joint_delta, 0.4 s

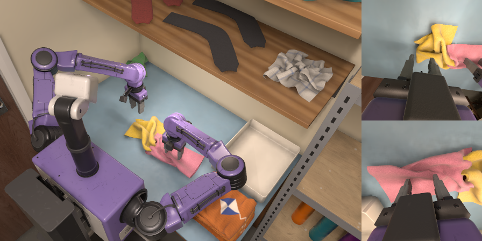R joints 102 27 72 107 -57 -89 -83, 437 -44 33, 0 0 -100, -10 99 0, 58. L joints 135 44 48 109 -36 -89 73, 472 199 138, -1 0 -100, -5 -100 0, 39. Torso joints 642. Base. Camera -197 -507 1189, 53 37 -76, 61 -79 4

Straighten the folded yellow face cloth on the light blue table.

R494498495498490507498498 B500500500
